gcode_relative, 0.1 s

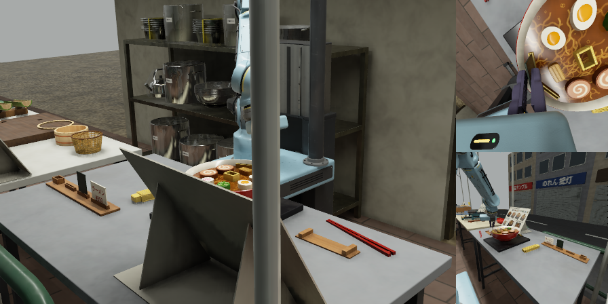R 397 375 148, 11 34 -93, 95 -31 0, 8. Base. Camera 1310 1266 540, -64 -71 -29, -74 67 -3

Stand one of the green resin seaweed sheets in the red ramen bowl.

G91 G1 X0.7 Y0.0 Z0.3 A0.0 B0.0 C0.0 S14.0
